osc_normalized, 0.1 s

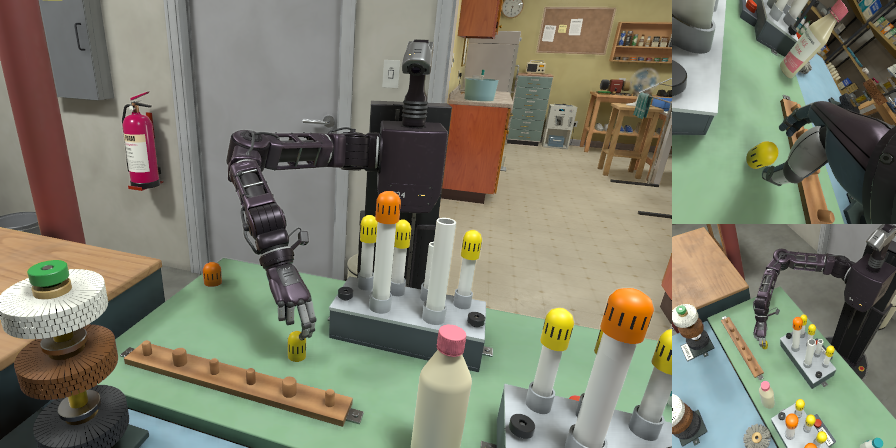R 574 -236 959, 0 0 -100, 79 61 -1, 54, tips 12 6 104, 20 72 105, 5 72 105, -8 34 55, -18 33 50. Base. Camera 1281 -122 1451, -93 -6 -37, -8 100 3

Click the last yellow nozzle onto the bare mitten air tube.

[0.000, 0.000, 0.000, 0.000, 0.000, 0.000, -0.33, 0.000, 0.000, 0.000, 0.000, 0.000, 0.000, 0.000, 0.000, 0.000, 0.000, 0.000, 0.000, 0.000, 0.000, 0.000, 0.000, 0.000, 0.000]
